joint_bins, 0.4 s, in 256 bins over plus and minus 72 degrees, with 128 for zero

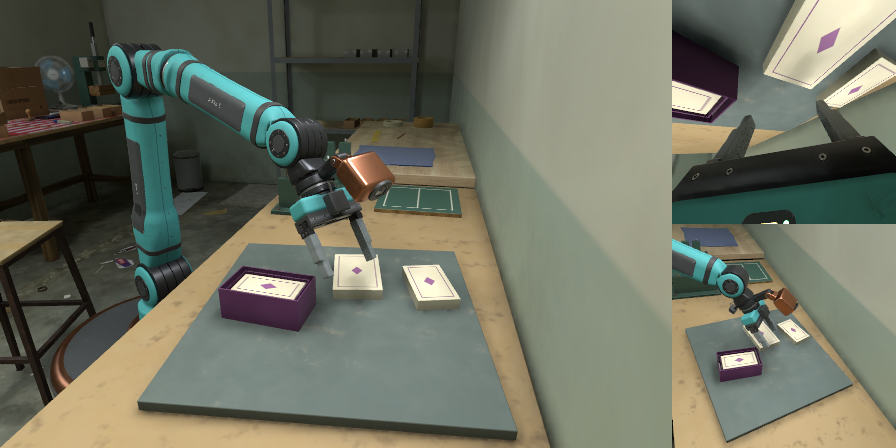R joints 35 1 105 -7 38 12, 648 -431 96, 44 -40 -80, 68 73 0, 86. Camera 699 -1070 421, -10 92 -37, 99 11 0

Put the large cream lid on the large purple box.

115 138 117 100 144 182 199
